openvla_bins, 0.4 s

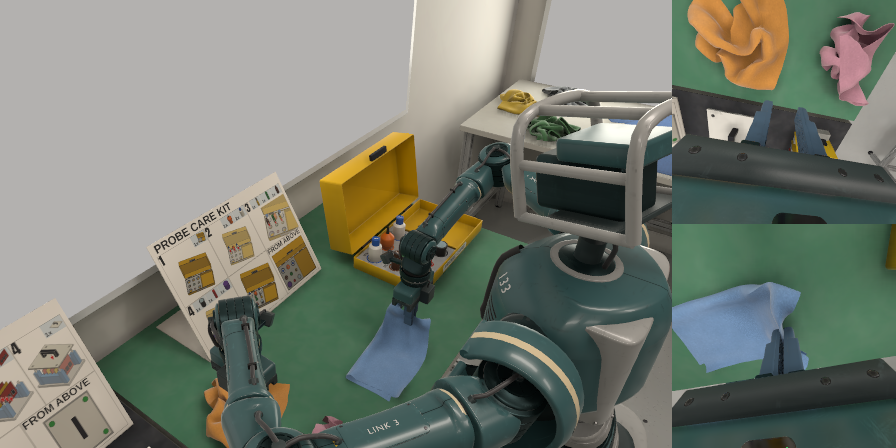R 173 221 1264, -1 82 57, 57 -46 68, 3. L -156 317 958, -1 82 57, 80 34 -49, 30. Base. Camera 1753, 0 -83 -56

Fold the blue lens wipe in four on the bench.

141 124 133 128 128 128 0 128 128 128 128 128 128 70 135 142 128
